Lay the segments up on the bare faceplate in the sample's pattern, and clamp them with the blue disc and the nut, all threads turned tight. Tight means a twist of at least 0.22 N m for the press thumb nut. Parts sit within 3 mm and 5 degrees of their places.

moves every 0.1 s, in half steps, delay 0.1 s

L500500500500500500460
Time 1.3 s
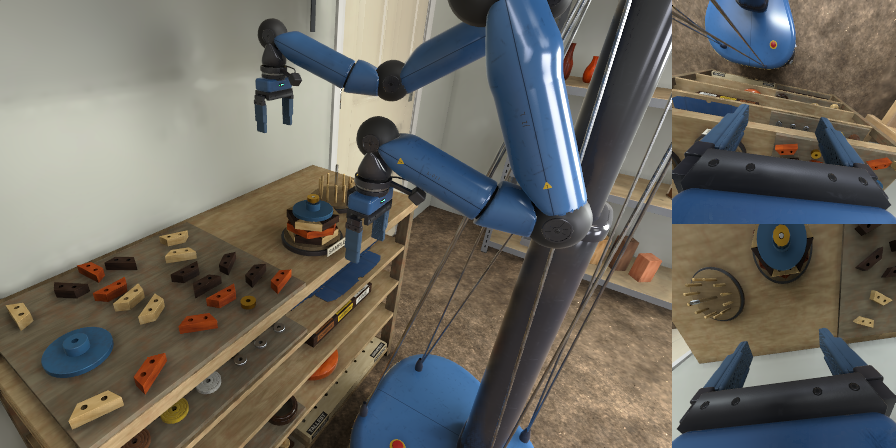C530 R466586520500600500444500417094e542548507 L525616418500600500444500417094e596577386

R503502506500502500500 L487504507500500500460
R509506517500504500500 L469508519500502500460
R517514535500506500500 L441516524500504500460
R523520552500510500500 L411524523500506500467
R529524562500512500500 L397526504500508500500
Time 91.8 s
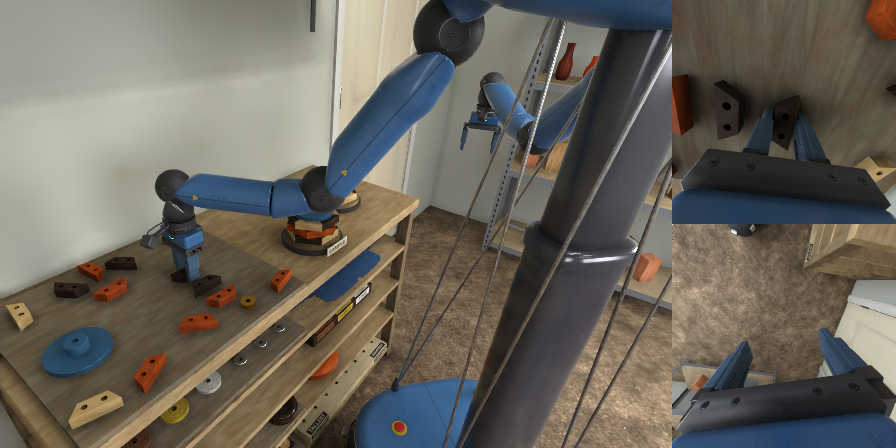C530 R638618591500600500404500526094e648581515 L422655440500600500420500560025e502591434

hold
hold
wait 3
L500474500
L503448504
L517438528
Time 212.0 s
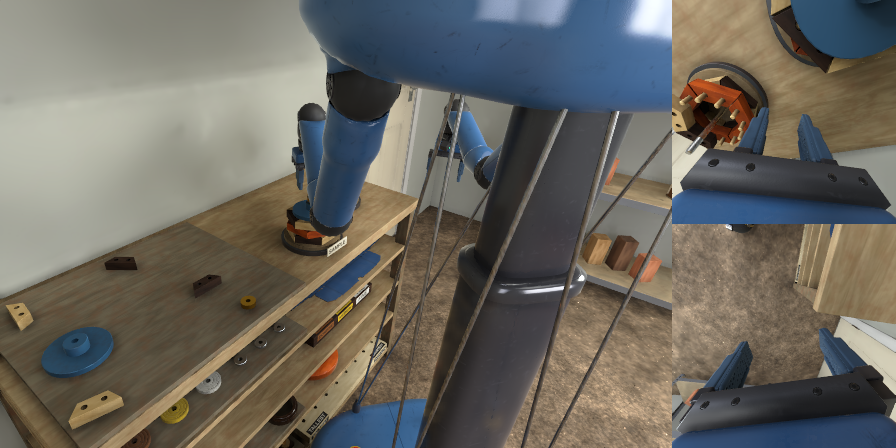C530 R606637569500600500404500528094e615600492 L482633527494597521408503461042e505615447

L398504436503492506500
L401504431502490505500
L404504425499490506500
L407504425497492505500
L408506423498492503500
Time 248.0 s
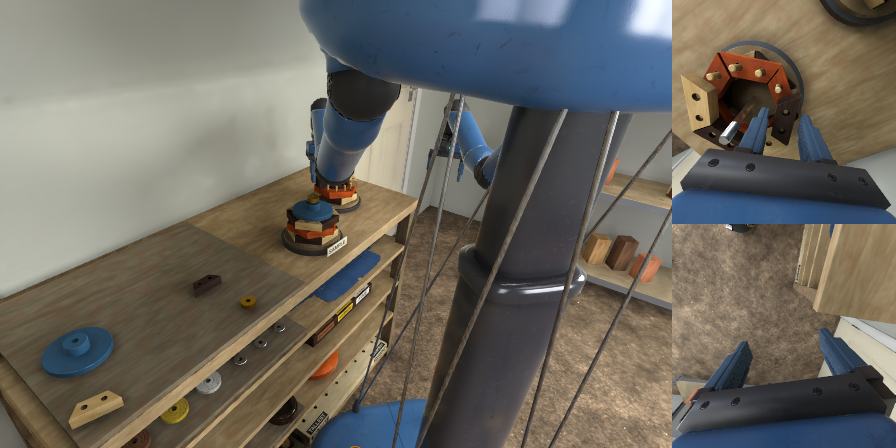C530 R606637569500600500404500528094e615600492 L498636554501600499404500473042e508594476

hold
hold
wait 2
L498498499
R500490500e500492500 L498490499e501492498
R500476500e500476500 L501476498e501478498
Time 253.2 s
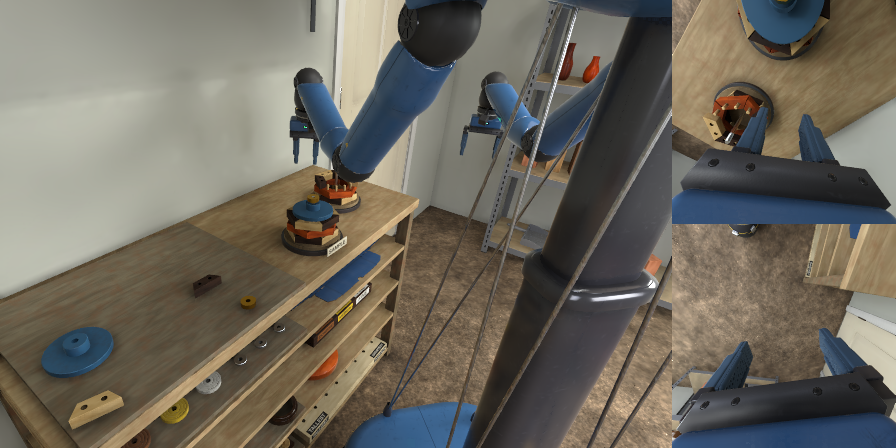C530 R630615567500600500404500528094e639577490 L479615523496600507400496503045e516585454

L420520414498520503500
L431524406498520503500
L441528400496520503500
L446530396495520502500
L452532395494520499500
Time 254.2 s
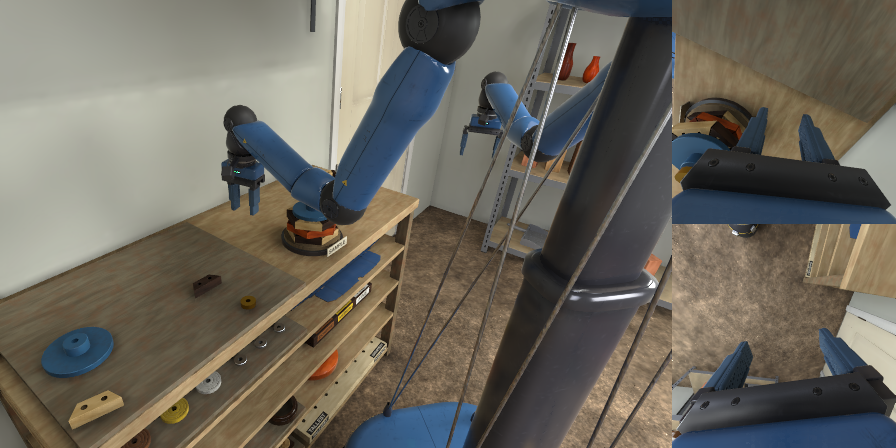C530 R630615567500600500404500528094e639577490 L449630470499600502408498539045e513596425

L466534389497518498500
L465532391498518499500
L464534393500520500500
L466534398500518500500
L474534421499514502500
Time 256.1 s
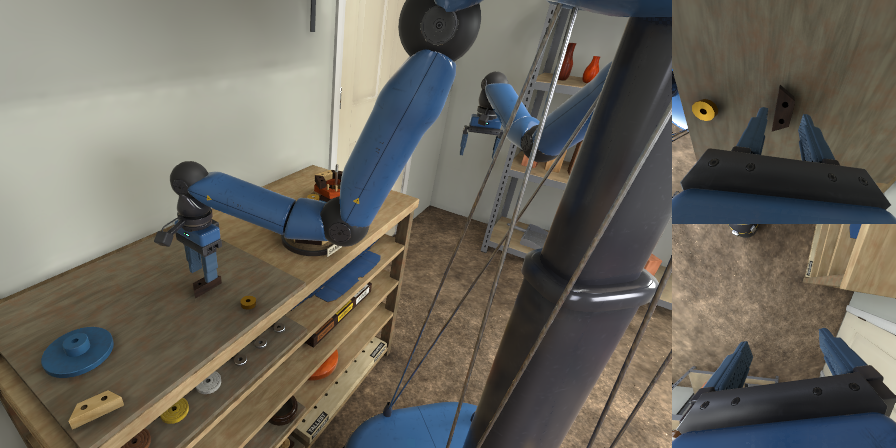C530 R630615567500600500404500528094e639577490 L436646430500600500420500560045e513597413

L501512498500502500500
L501524498
L501530498
L500530500
L500526500
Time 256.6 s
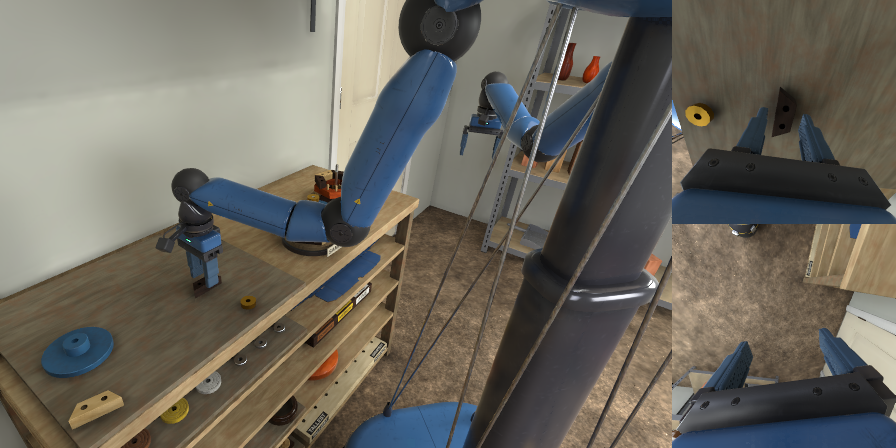C530 R630615567500600500404500528094e639577490 L436653430500600500421500561045e514598413

L500520500
L500512500
hold
hold
L501498498500500500460
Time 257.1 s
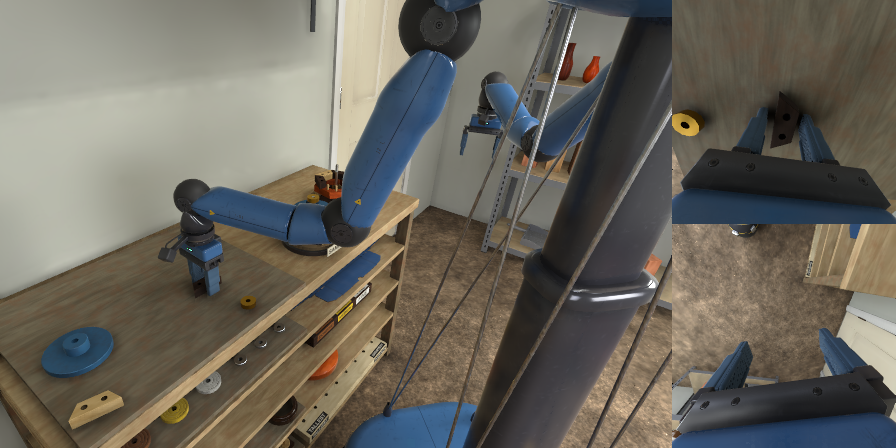C530 R630615567500600500404500528094e639577490 L436656430500600500421500561045e514598413

L501498498500500500460
L500498500500500500460
hold
L500500500
L500500500500500500466
hold
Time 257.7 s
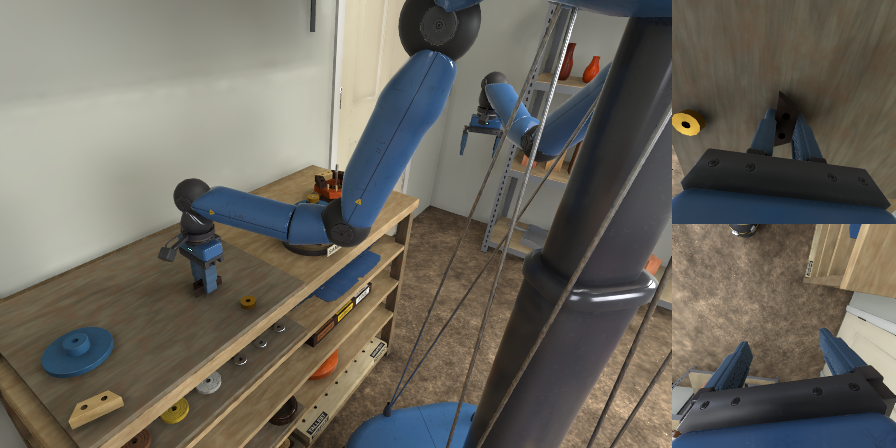C530 R630615567500600500404500528094e639577490 L436655430500600500421500561025e514598413

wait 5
L500474500
L502448505
L511438529
L519440559500502500500
L530458588
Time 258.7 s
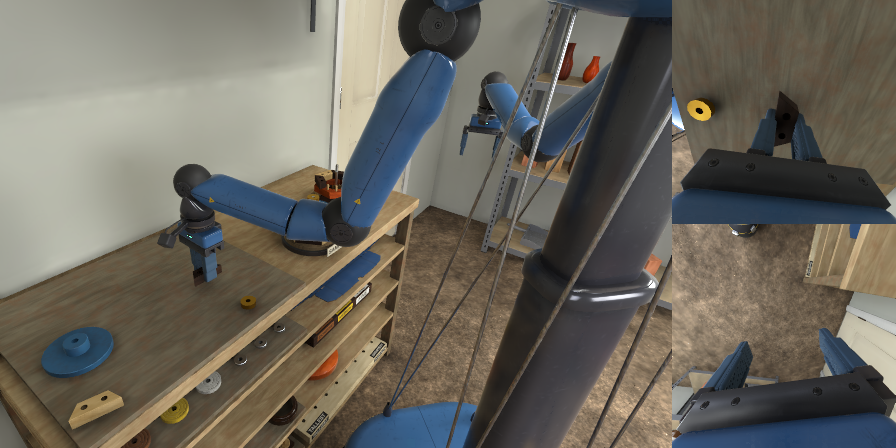C530 R630615566500600500404500528094e639577490 L437645434500600500421500561025e514598414

L536478607501502498500
L538486616501504498500
L538488616
L539488614500502500500
L539486614500504500500
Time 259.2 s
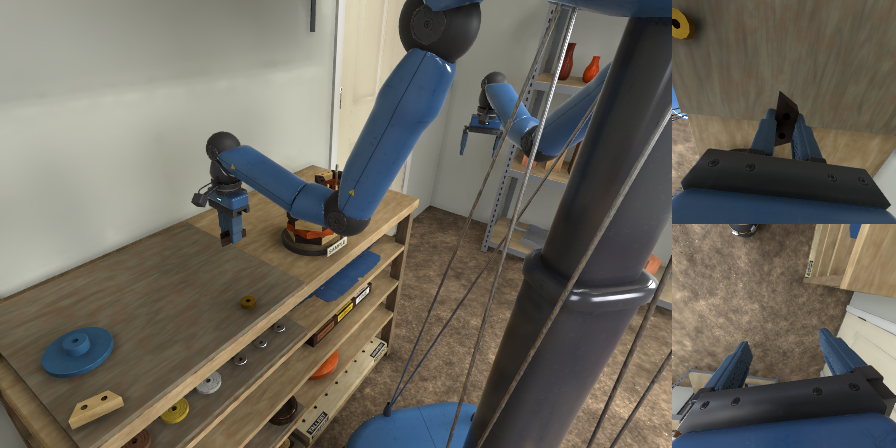C530 R630615567500600500404500528094e639577490 L448639464500600500422500563025e514596425

L541486615501504498500
L541486615
L545488612502502501500
L550488611502504501500
L556486608
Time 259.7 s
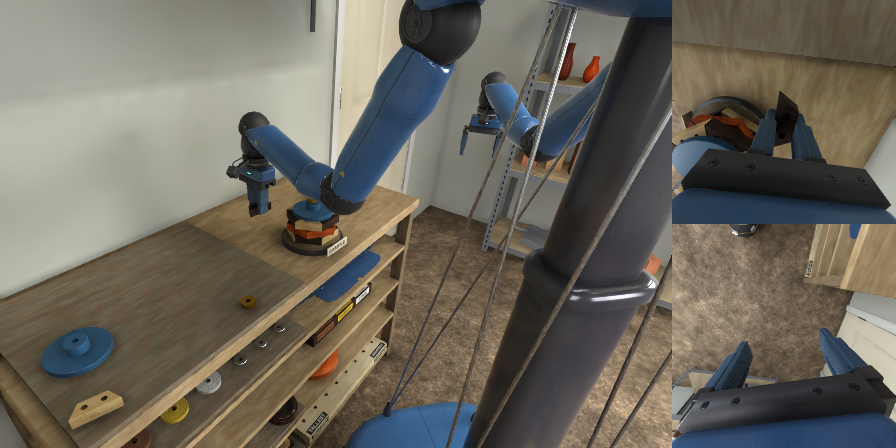C530 R630615567500600500404500528094e639577490 L460635496500600499424500565025e513591440

L562486602501504498500
L572488596
L580490591
L590492581502504501500
L599494569
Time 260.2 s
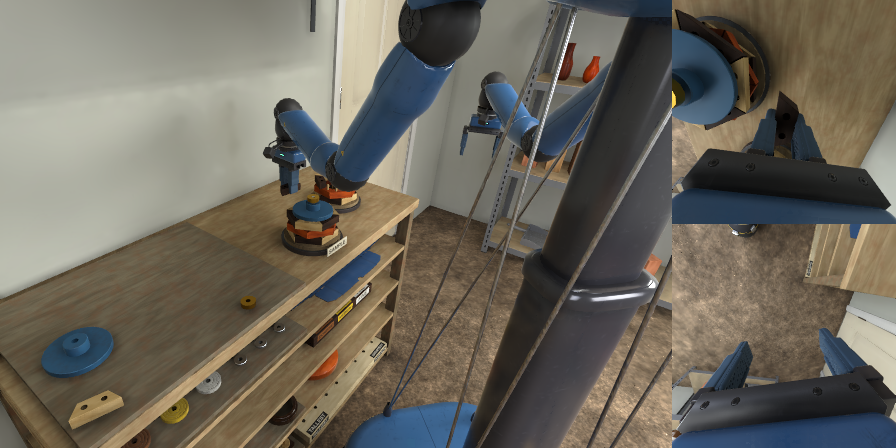C530 R630615567500600500404500528094e639577490 L483632526500600500427500568025e518585455

L603496562501502498500
L604496561501504498500
L605498562
L602500560500502500500
L586504551
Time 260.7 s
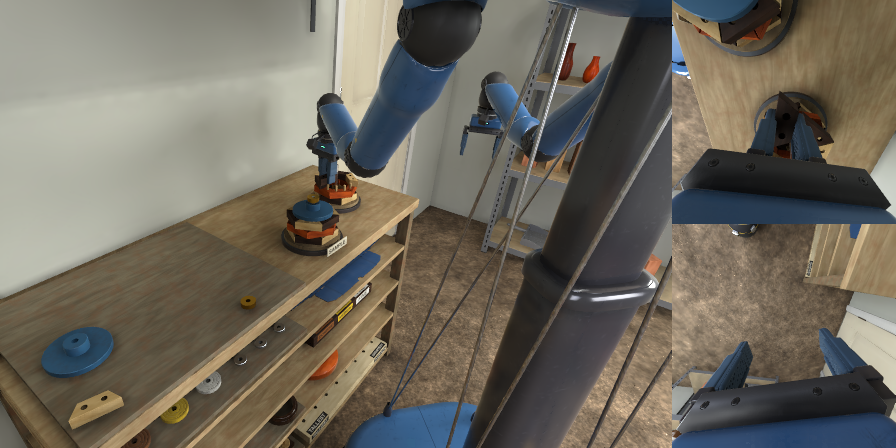C530 R630615567500600500404500528094e639577490 L510632541500600500428500570025e529580465

L566506537501502498500
L535502520
hold
L498500499
hold
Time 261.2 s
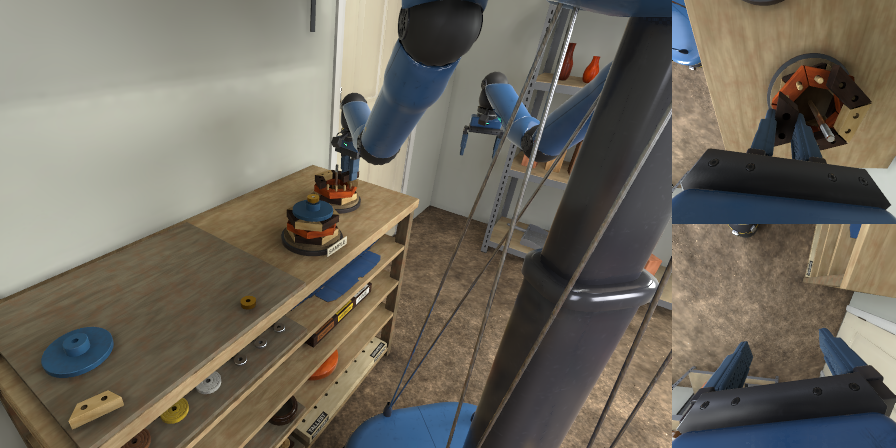C530 R630615567500600500404500528094e639577490 L521632548500600500429500570025e532577469

hold
hold
hold
L500506500
L498514499499500502500
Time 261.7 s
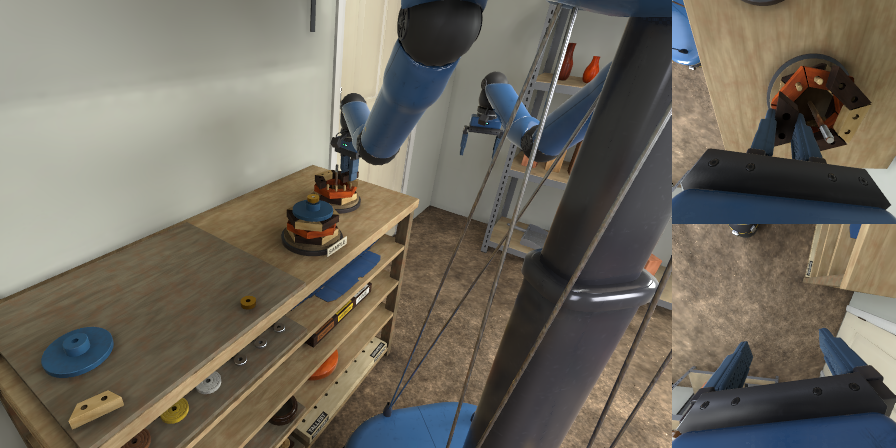C530 R630615567500600500404500528094e639577490 L521633548500600500429500570025e532577469

L498514499
L500512500502500501500
L500516500
L501520498
L501524498
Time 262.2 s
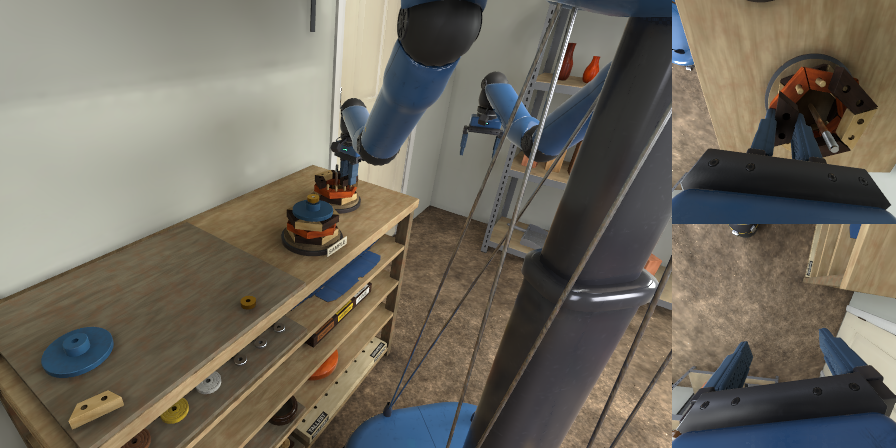C530 R630615567500600500404500528094e639577490 L521637548500600500429500570025e532577469

L501526498
L501516498
hold
hold
L500502500500500500517
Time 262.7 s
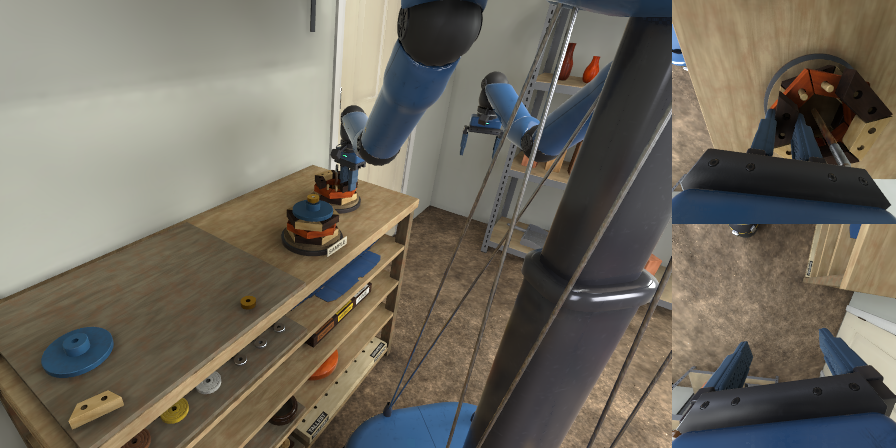C530 R630615567500600500404500528094e639577490 L521641548500600500429499570025e533577469

hold
hold
hold
hold
hold
L498484499
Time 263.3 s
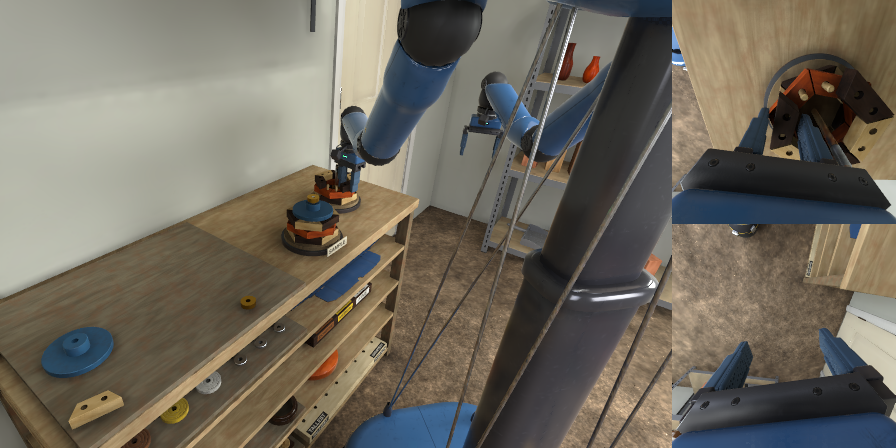C530 R630615567500600500404500528094e639577490 L521642548500600500429500570042e533577469

L495460497
L472456484
L432470462
L404486446498502499500
L394496440
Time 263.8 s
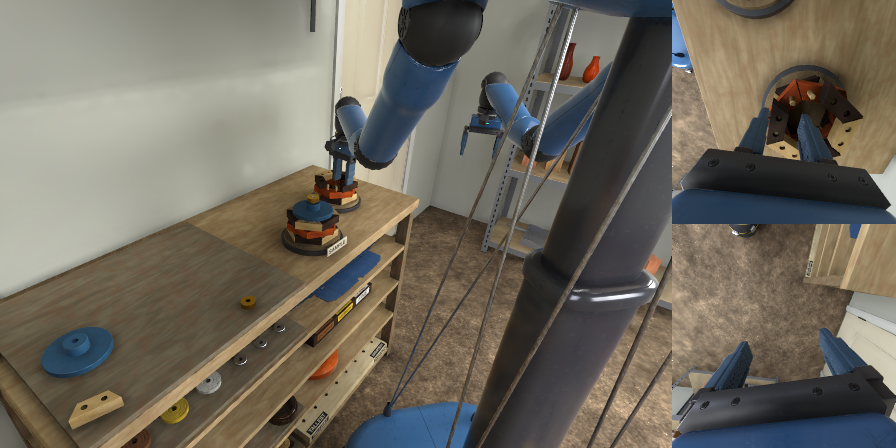C530 R630615567500600500404500528094e639577490 L511634542500600500429499570042e527581463

L392500439500502500503
L394500440
L396500439499502502500
L397500438499504502500
L402500429
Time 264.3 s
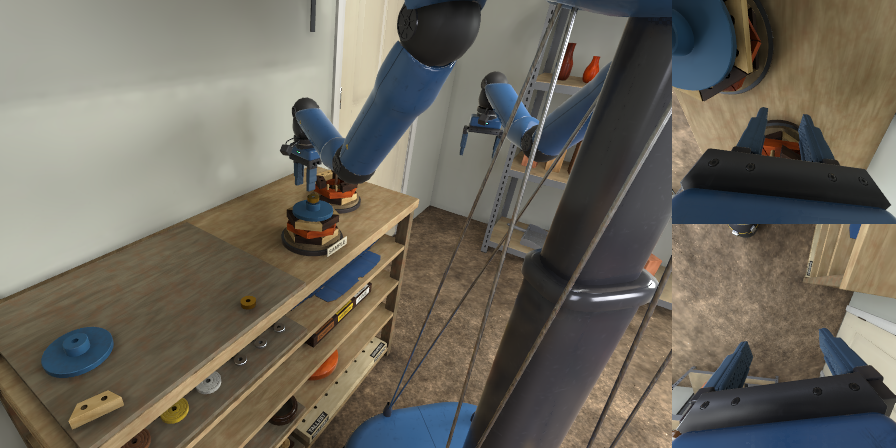C530 R630615567500600500404500528094e639577490 L478634524500600500431500572045e516585454

L411502418500502500500
L421502407500502500500
L432504400
L443504394499502502500
L450504389
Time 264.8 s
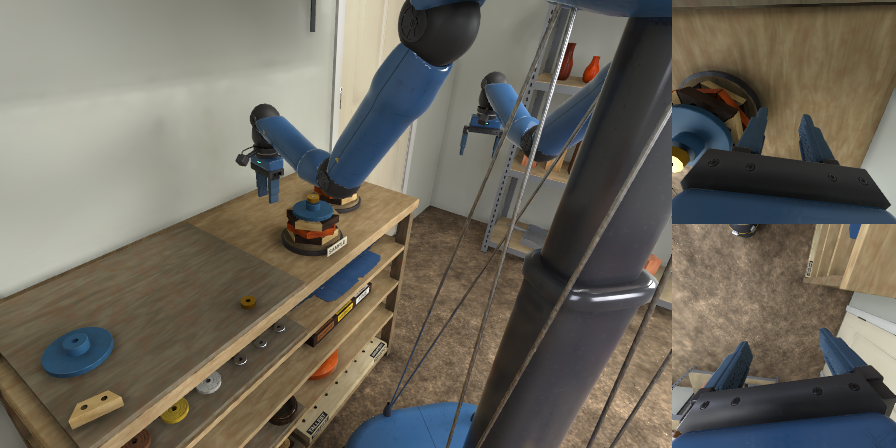C530 R630615567500600500404500528094e639577490 L456635498500600500432500574045e510590440

L457504389500502500500
L464506385498504499500
L467506383
L468506381499502502500
L470506382
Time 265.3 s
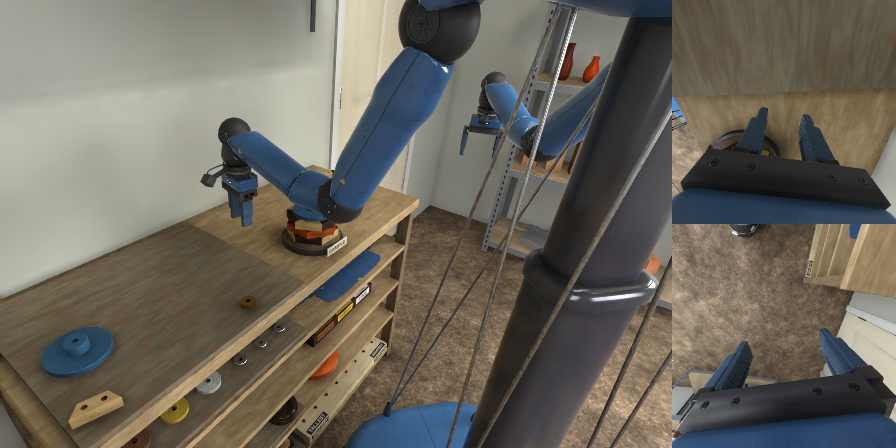C530 R630615567500600500404500528094e639577490 L447636469500600500434500575045e512596424

L472506383500502500500
L470506382
L468506381497502501500
L467504383497502501500
L469506384
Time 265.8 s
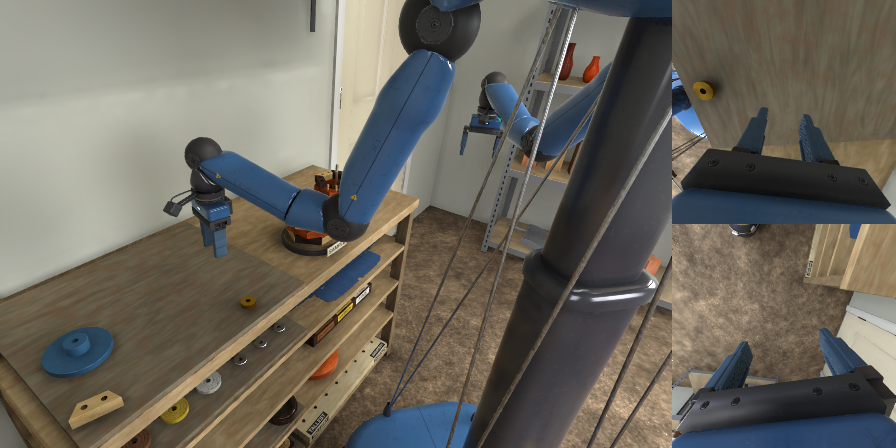C530 R630615567500600500404500528094e639577490 L438638436500600500436500577045e513597414

L470506382500502500500
L470506382
L470504382497502501500
L468504381497504501500
L467506383
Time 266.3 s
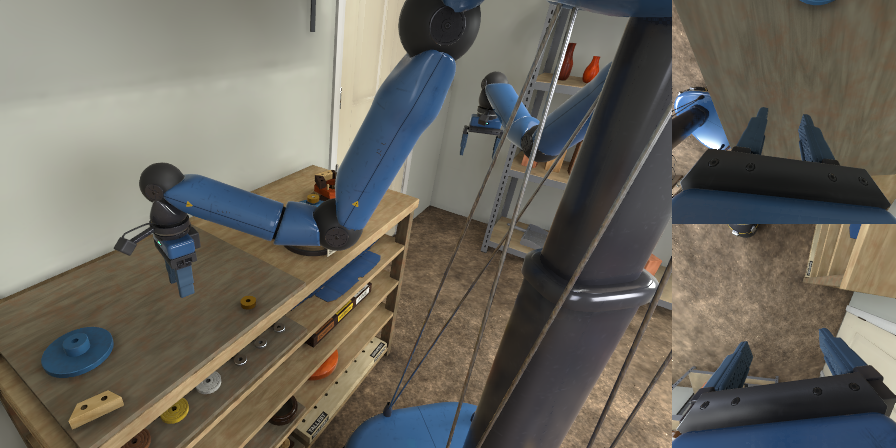C530 R630615567500600500404500528094e639577490 L429640403500600500437500578045e507595404

L469506384
L468504381499502502500
L468504381
L469506384
L470506387498502499500
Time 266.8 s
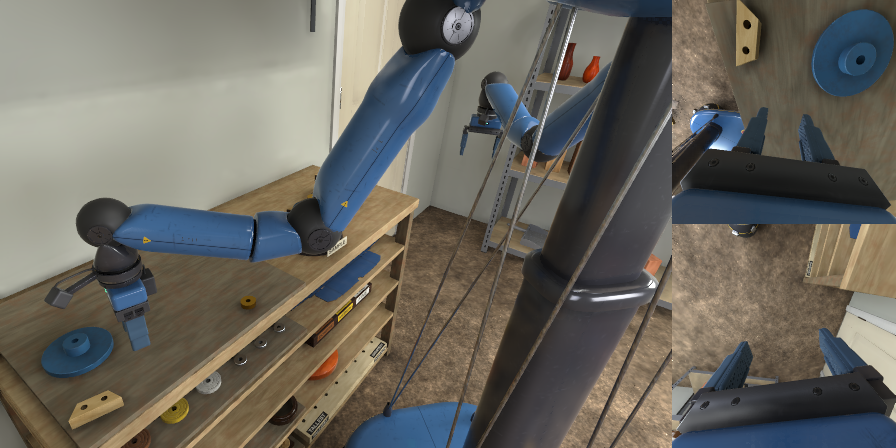C530 R630615567500600500404500528094e639577490 L420642366500600501439499579045e495588391

L474510403
L483520433499502502500
L490522465
L495510488
hold
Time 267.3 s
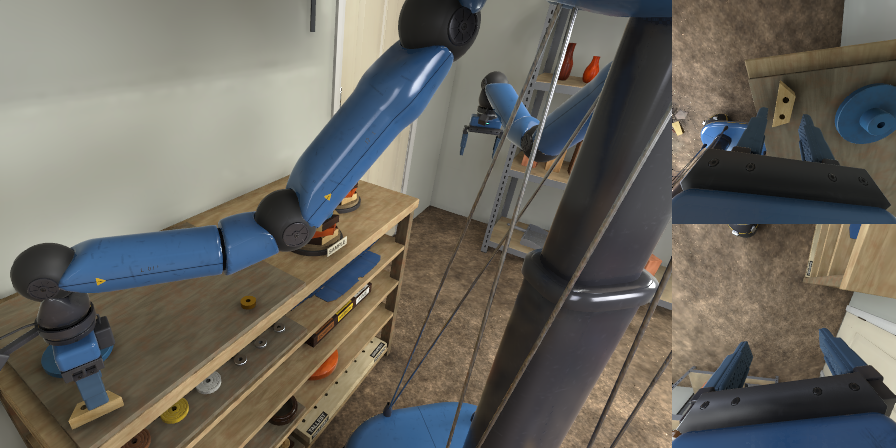C530 R630615566500600500404500528094e639577490 L415646350500600501440500580045e488581383

hold
hold
hold
hold
hold
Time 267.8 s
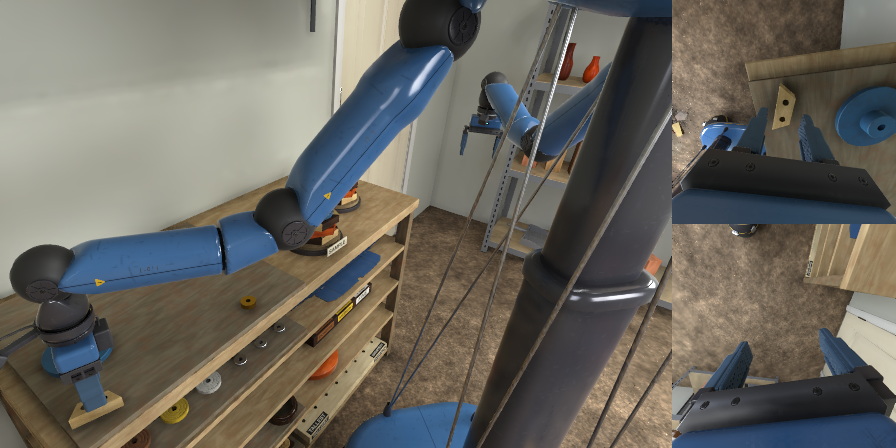C530 R630615567500600500404500528094e639577490 L415646350500600500440500580045e488581383

hold
L498512499
L497526496
L497532496
L499532497
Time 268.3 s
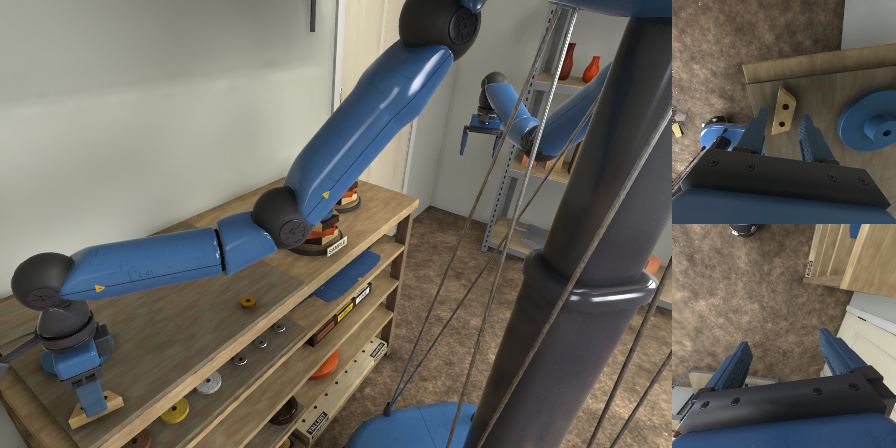C530 R630615567500600500404500528094e639577490 L415651350500600500440500580045e487580382

L498528499
L500522500
L500510500
L500502500
hold
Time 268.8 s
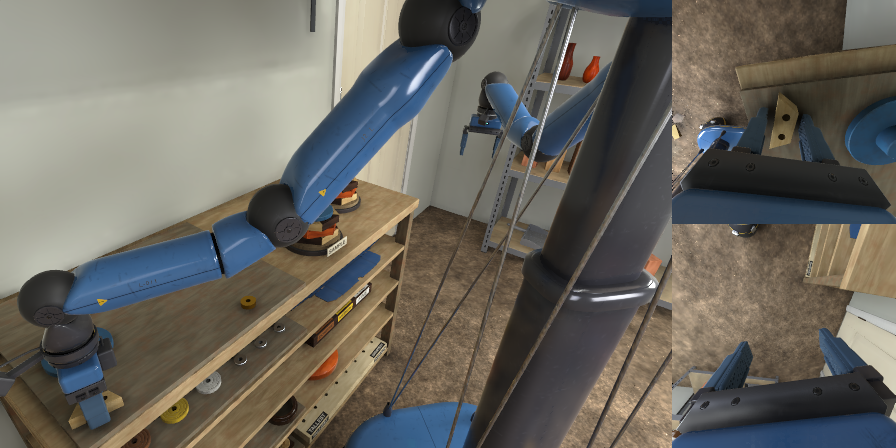C530 R630615567500600500404500528094e639577490 L415655350500600500440500580045e486579382

L502500501500500500460
L500500500500500500460
L500500500500500500460
hold
L501500498500500500462
hold
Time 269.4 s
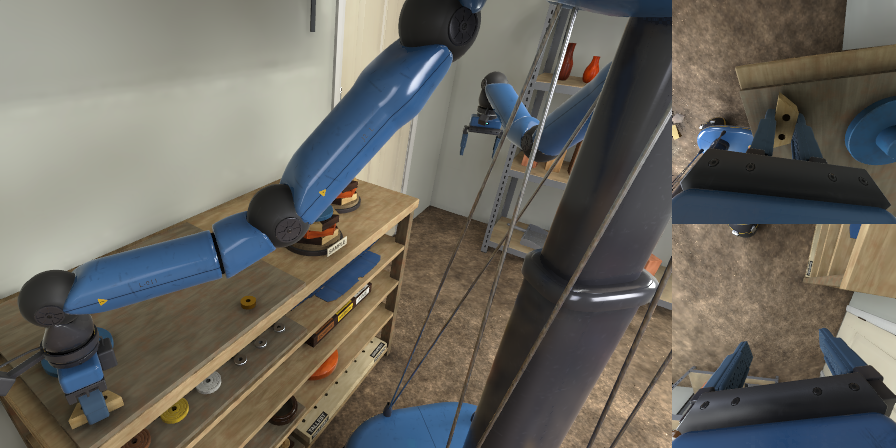C530 R630615567500600500404500528094e639577490 L415655350499600500440500580025e486579382

hold
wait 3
L500474500
L502450508
L510450543501506498500
L520462582501510498500
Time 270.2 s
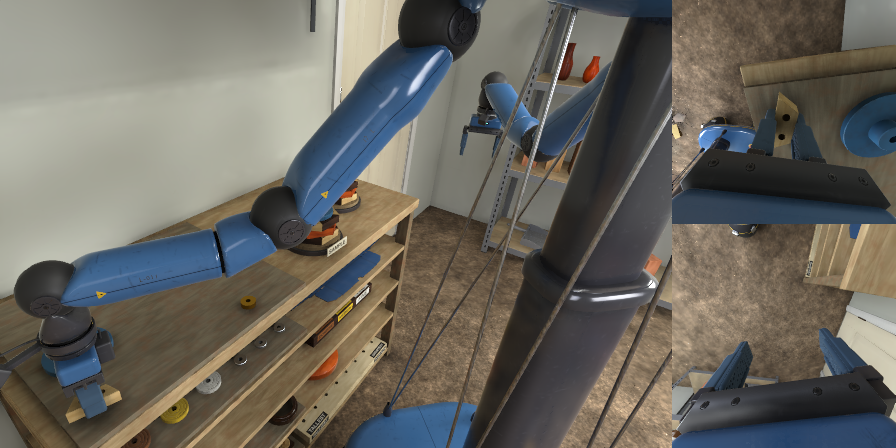C530 R630615566500600500404500527094e639577490 L416647353500600500441500581025e489582385

L527474607498512499500
L530486618500514500500
L531490621501514498500
L532492619501514498500
L530492618501514498500
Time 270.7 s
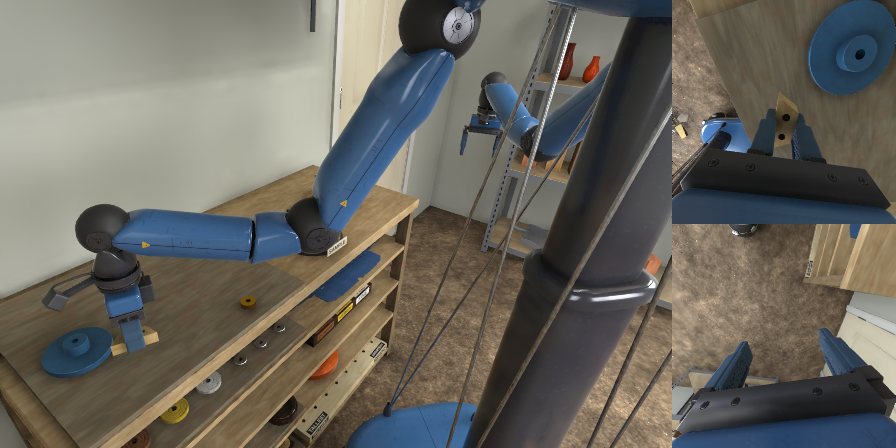C530 R630615567500600500404500528094e639577490 L424643385500600499452501588025e502593399

L529492620503514499500
L531490621502514501500
L531490621500514500500
L531490621501514498500
L529490620501514498500
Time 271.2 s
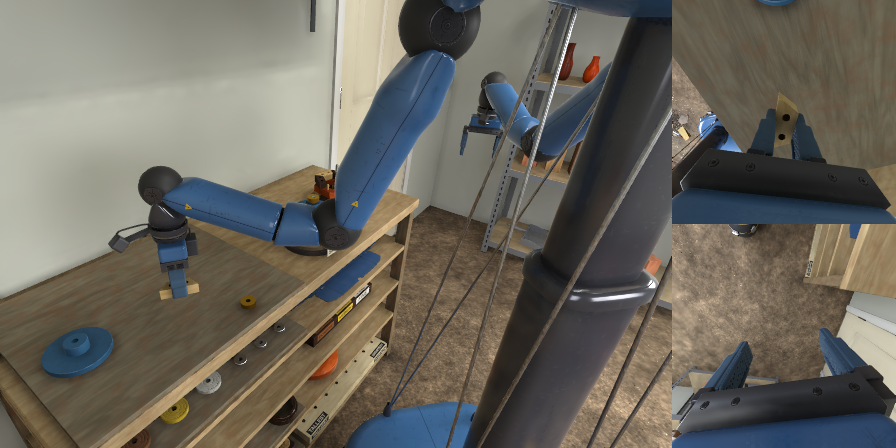C530 R630615567500600500404500528094e639577490 L432640415500600499463501593025e511597410

L529492620502514501500
L530492618502514501500
L532490619501514498500
L529488620501514498500
L529490620502514501500
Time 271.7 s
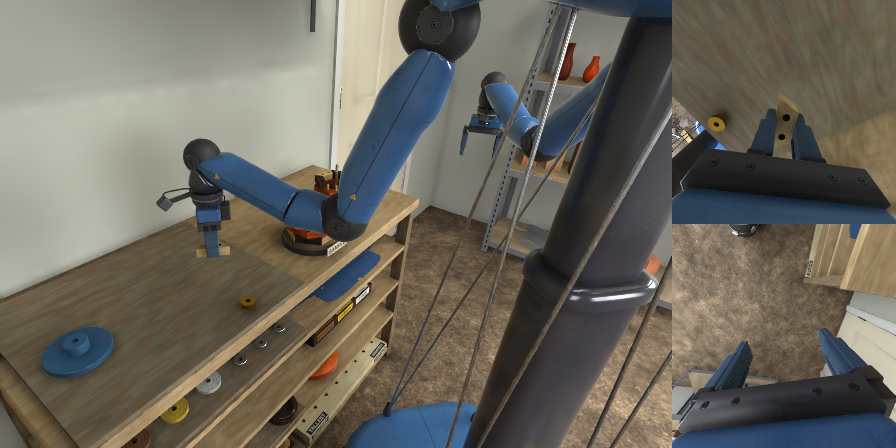C530 R630615567500600500404500528094e639577490 L441637451500600499477501597025e512596420

L529490620502514501500
L529490620501514498500
L530490618501514498500
L534490618502514501500
L538490616502514501500
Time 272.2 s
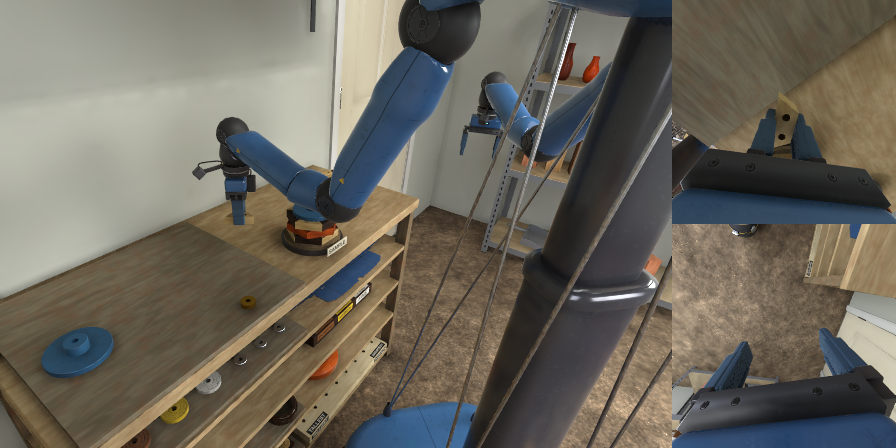C530 R630615567500600500404500528094e639577490 L449635481500600499489501599025e510592434

L545490612501514498500
L550490611501514498500
L559490607502514501500
L568492600502516501500
L580494591503516499500
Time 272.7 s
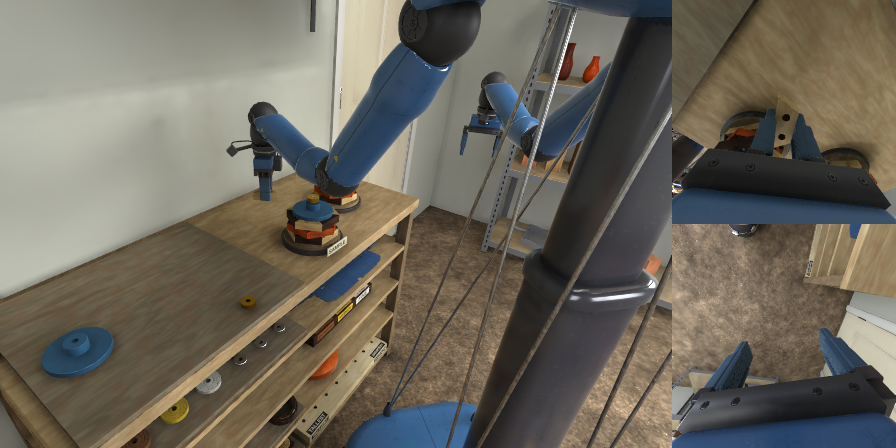C530 R630615567500600500404500528094e639577490 L466633515500600499505501600025e511585450

L589494582501514498500
L596496575500514500500
L601498569500514500500
L602498567501514498500
L600498563501514498500
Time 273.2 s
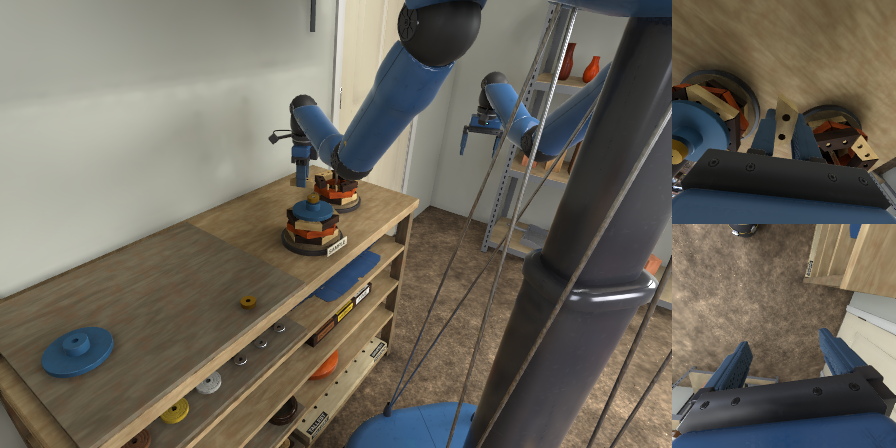C530 R630615567500600500404500528094e639577490 L490632534500600499517501598025e521581461

L582502553502510501500
L562506540502508501500
L534504521
L510500506
hold
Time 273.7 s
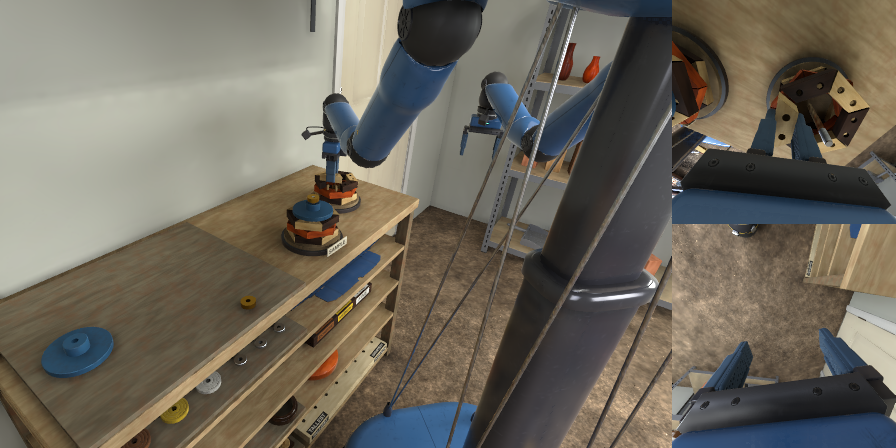C530 R630615567500600500404500528094e639577490 L508633545500600500525500597025e527578467

hold
hold
hold
hold
L496500500500510500500
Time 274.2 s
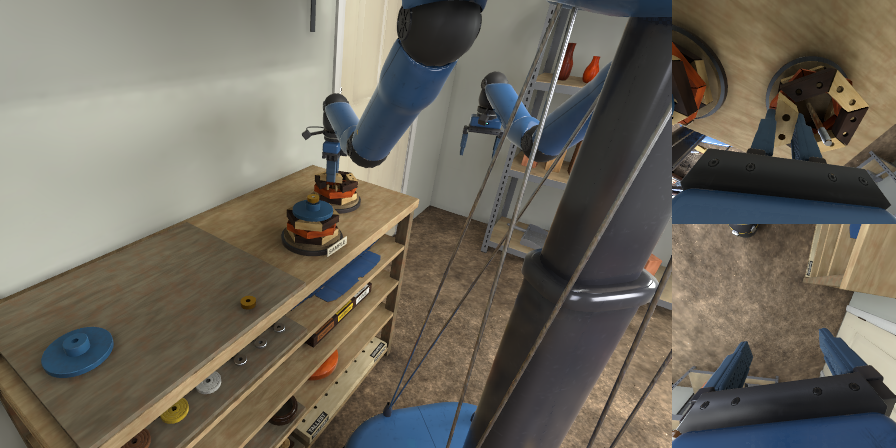C530 R630615567500600500404500528094e639577490 L508633544500600500525500597025e527578467

L493498501500520500500
L493496501500522500500
L494498499500518500500
L496498500500510500500
hold
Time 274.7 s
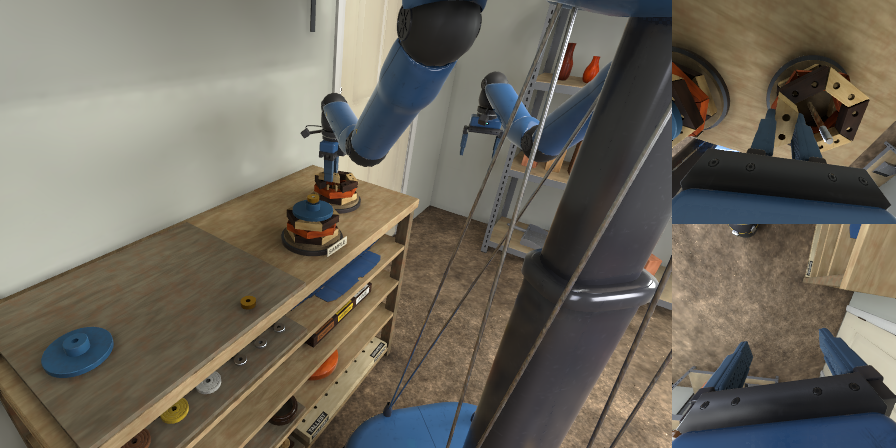C530 R630615567500600500404500528094e639577490 L506633545500600500540500592025e526577467

hold
hold
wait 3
L501508498
L501514498
L501514498
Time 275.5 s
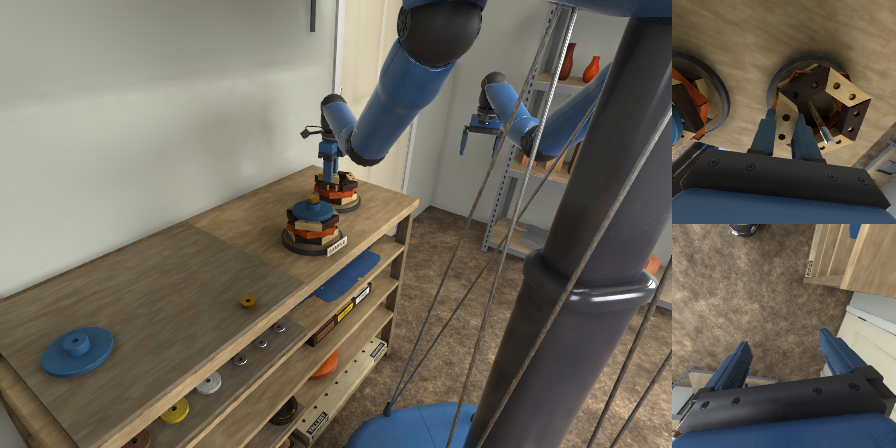C530 R630615567500600500404500528094e639577490 L506634545500600500540500592025e526577467

L501512498
L500514500
L500518500
L501530498
L499542497
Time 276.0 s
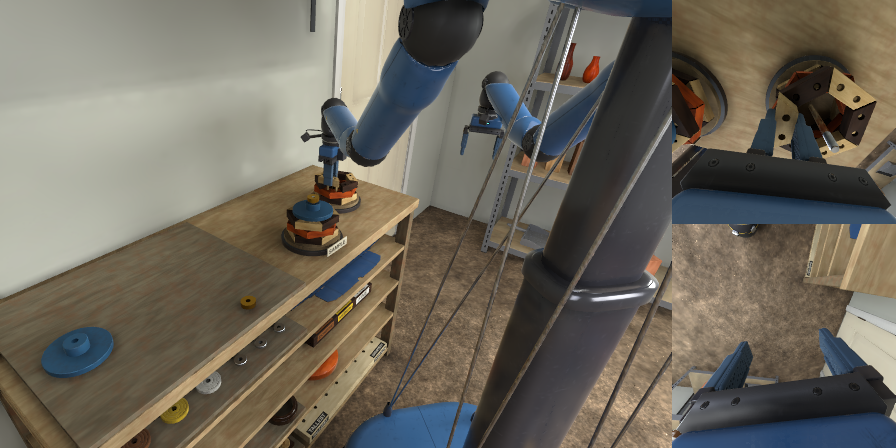C530 R631614566500600500404500528094e639577490 L506637545499600501540499592026e526577467

L497538496
hold
hold
L499512497
L498494499
L497478501496498495500
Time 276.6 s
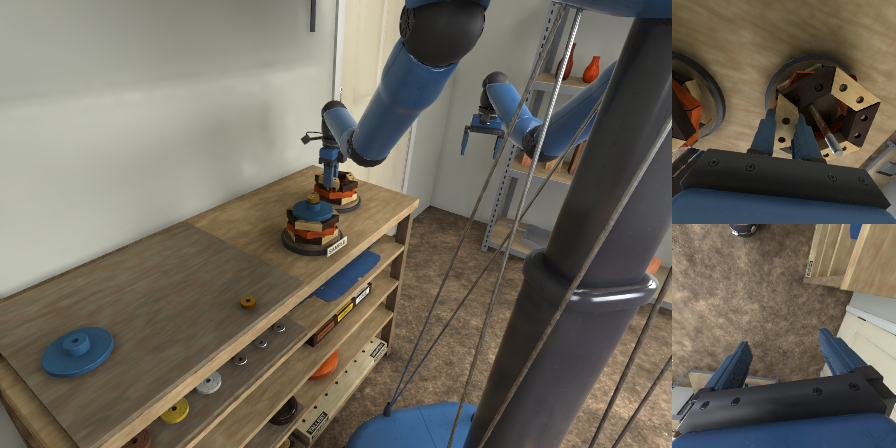C530 R630615567500600500404500528094e639578490 L506637544500600500540500592025e526578467

L497464501497498494500
L499472497
hold
hold
hold
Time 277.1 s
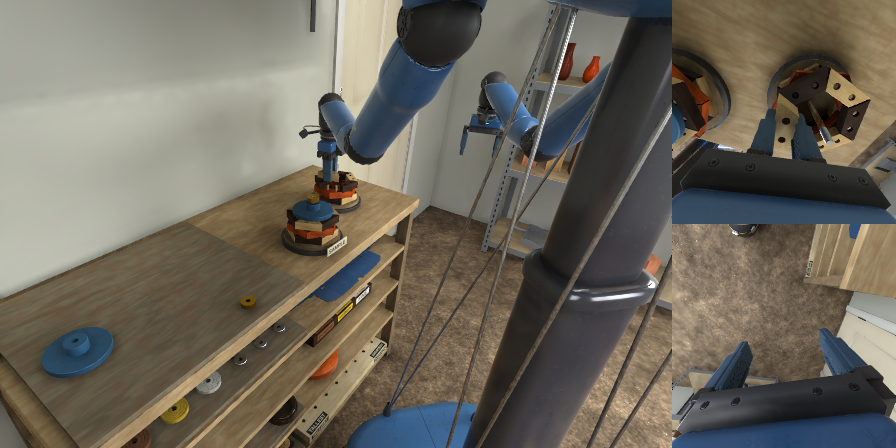C530 R630614566500600500404500528094e639577490 L506632544502600499540500592025e525576468

hold
hold
hold
hold
hold
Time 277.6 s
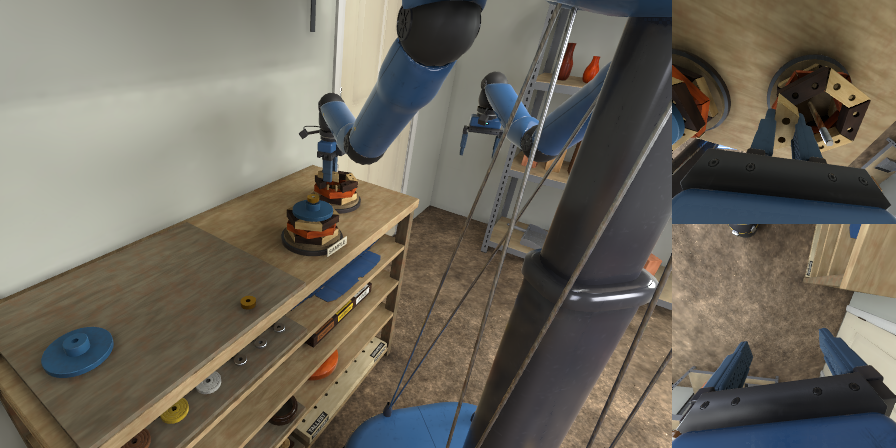C530 R630615567500600500404500528094e639577490 L506633545502600499540500592025e525576468

hold
L502512501497500496500
L504522500497500494500
L503518499498500495500
L503514499
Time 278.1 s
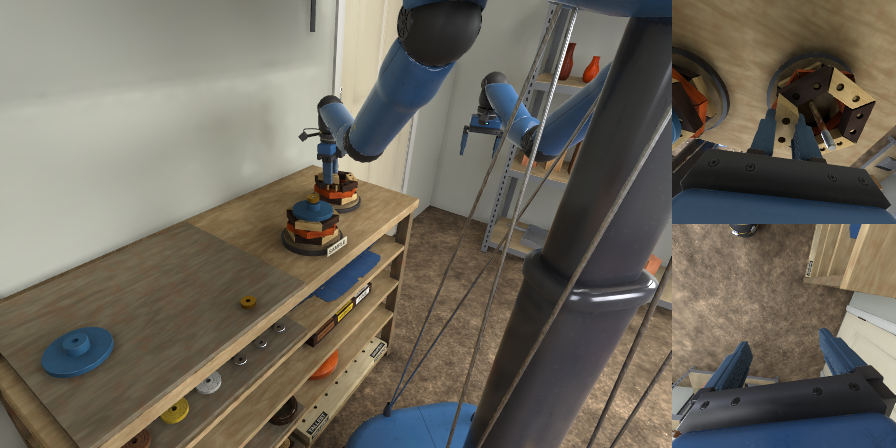C530 R630615567500600500404500528094e639577490 L506636545506600497540500592025e524575469

L500514500
L501518498
L501524498
L499532497
hold
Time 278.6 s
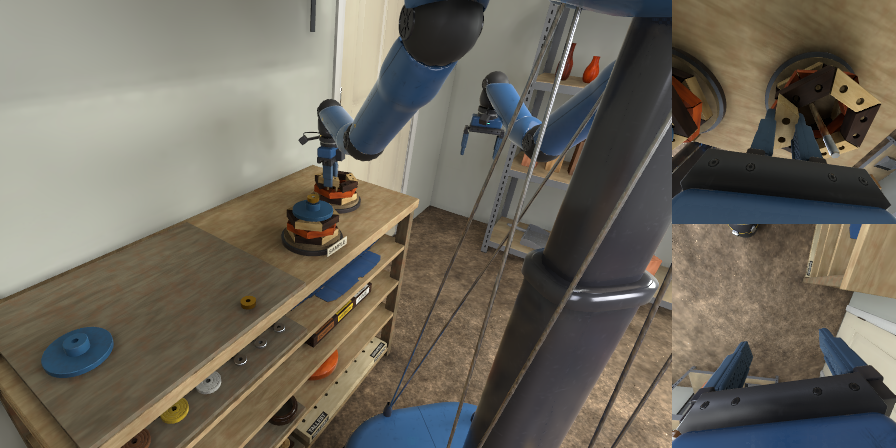C530 R631614566500600500404500528094e639577490 L506637545504600499539499592025e524575469

L500532496
hold
hold
L500516496
L499500497
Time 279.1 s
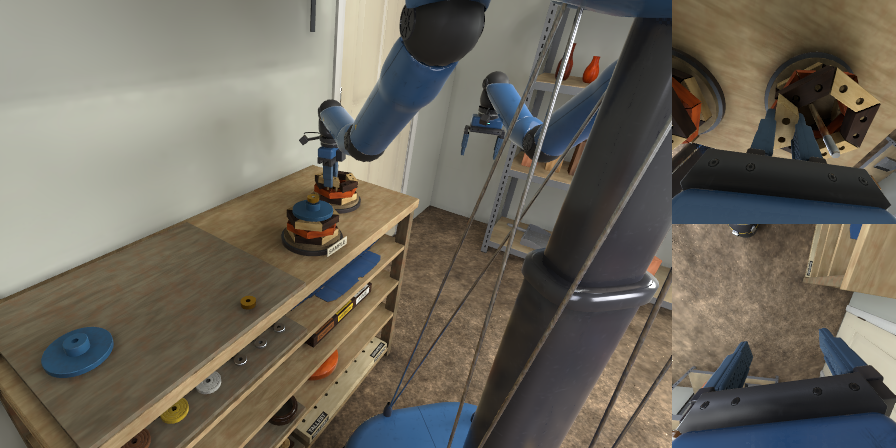C530 R631614566500600500404500528094e639577490 L507637545504600499540499592025e525575469

L499486497
L501474498
L501476498
hold
L501498498
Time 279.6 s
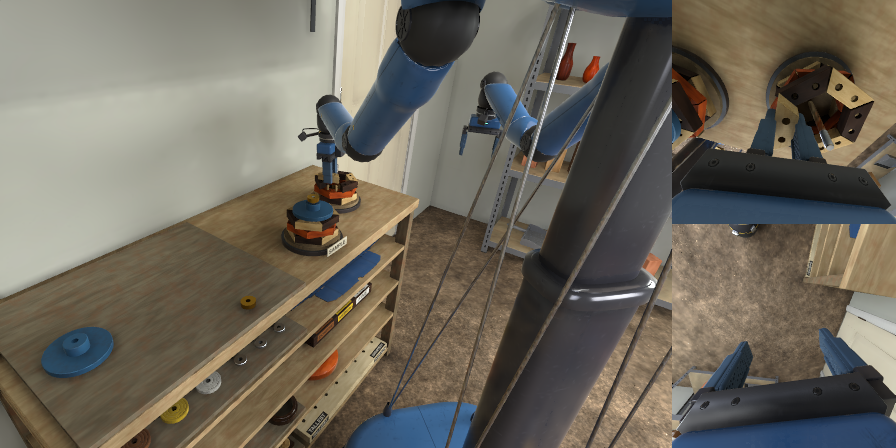C530 R630614567500600500404500528094e639577490 L506633544506600497540500592025e524575469

hold
hold
hold
hold
hold
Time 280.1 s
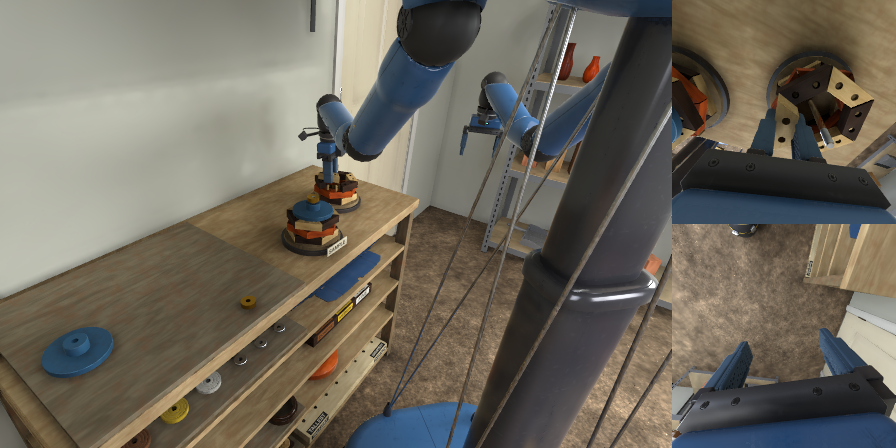C530 R630615567500600500404500528094e639577490 L506634545506600497540500592025e524575469

hold
hold
L500506500501502498500
L501514498
L501514498
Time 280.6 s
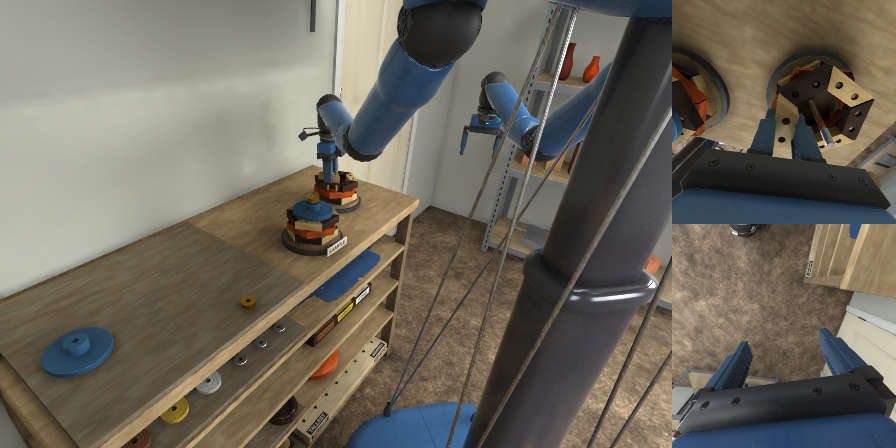C530 R630615567500600500404500528094e639577490 L506635545506600498540500592025e524575469

L500512500
L500514500500500500500
L501518498
L501524498
L499530497
